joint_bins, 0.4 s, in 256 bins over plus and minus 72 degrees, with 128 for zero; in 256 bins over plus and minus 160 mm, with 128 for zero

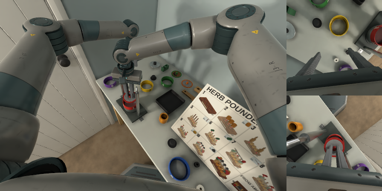R joints 100 -3 -107 94 -82 72 -82, 506 139 124, 0 0 -100, 6 100 0, 14. L joints 93 24 -103 74 -84 79 -44, 723 162 114, 0 0 -100, -100 5 0, 106. Torso joints 705. Base. Head 8 52. Camera 131 13 623, 61 9 -79, 14 -99 0

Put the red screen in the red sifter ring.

126 127 127 127 126 127 128 18 128 128 128 128 128 128 128 210 128 128 128 128 128 128
